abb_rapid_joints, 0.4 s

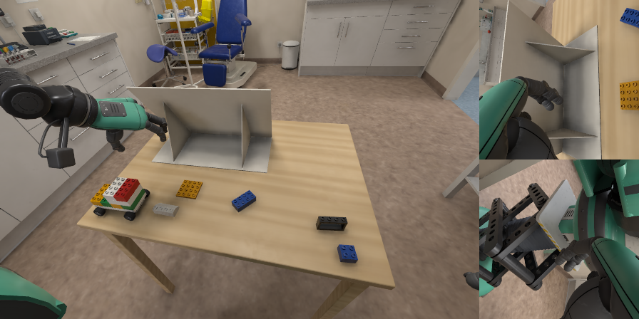R joints 52 61 -22 133 135 -107 -106, 271 -160 240, 5 47 -88, -99 11 0, 76, tips 15 1 124, 24 92 125, 6 92 125, -10 40 66, -21 39 60. L joints 53 117 -45 129 96 -33 -29, 453 400 209, 33 34 -88, -72 69 0, 80, tips 15 1 124, 24 -94 125, 7 -94 125, -10 -40 66, -21 -39 59. Torso joints 180. Base. Head 20 32. Camera 175 31 489, 68 29 -68, 33 -94 -7
T_ROB_R: MoveAbsJ [51.9,61.5,-21.8,132.6,135.4,-107.0,-106.2], vmax, fine, tool0;
T_ROB_R: g_MoveTo 75.8;
T_ROB_R: Set_thumb [14.5,1.1,123.9];
T_ROB_R: Set_index [23.8,92.1,125.2];
T_ROB_R: Set_middle [6.1,91.7,125.2];
T_ROB_R: Set_ring [-9.5,40.1,66.3];
T_ROB_R: Set_little [-21.5,39.3,59.6];
T_ROB_L: MoveAbsJ [53.5,117.2,-45.1,129.1,96.4,-32.6,-29.2], vmax, fine, tool0;
T_ROB_L: g_MoveTo 79.5;
T_ROB_L: Set_thumb [15.0,0.6,124.1];
T_ROB_L: Set_index [23.6,-94.0,125.4];
T_ROB_L: Set_middle [6.6,-93.9,125.0];
T_ROB_L: Set_ring [-9.7,-40.2,65.8];
T_ROB_L: Set_little [-21.5,-39.2,59.4];
Set_torso [180.1];
Set_base [0.0,0.0,0.0];
Set_head [20.0,31.5];

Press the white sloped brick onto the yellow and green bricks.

T_ROB_R: g_MoveTo 76.0;
T_ROB_R: Set_thumb [14.6,1.2,123.9];
T_ROB_R: Set_index [23.9,92.3,125.2];
T_ROB_R: Set_middle [6.1,92.4,125.1];
T_ROB_R: Set_ring [-9.5,40.1,66.4];
T_ROB_R: Set_little [-21.4,39.6,58.9];
T_ROB_L: MoveAbsJ [64.5,116.2,-66.6,129.2,117.1,-28.7,-70.7], vmax, fine, tool0;
T_ROB_L: g_MoveTo 79.3;
T_ROB_L: Set_thumb [14.4,0.3,124.0];
T_ROB_L: Set_index [23.6,-94.2,125.4];
T_ROB_L: Set_middle [6.6,-94.1,125.0];
T_ROB_L: Set_ring [-9.8,-40.0,65.0];
T_ROB_L: Set_little [-21.4,-38.8,59.7];
Set_base [-0.1,-0.1,0.0];
Set_head [19.9,31.6];
